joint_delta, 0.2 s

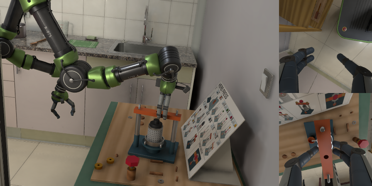R joints 23 23 90 40 -106 110, 575 -368 1015, -4 -2 -100, -49 -87 4, 35, tips 0 -27 145, 12 26 147, -12 26 146. L joints 3 -29 100 0 -97 0, 232 228 742, 25 1 -97, -97 -5 -25, 59, tips 0 39 145, 12 -37 146, -12 -37 146. Torso joints 728. Base. Camera 155 -1387 1500, 28 89 -35, 96 -26 9

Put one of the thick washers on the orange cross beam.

R500501503501497503501t500500500i500500500m500500500 L500500500500500500501t500500500i500500500m500500500 B500500500
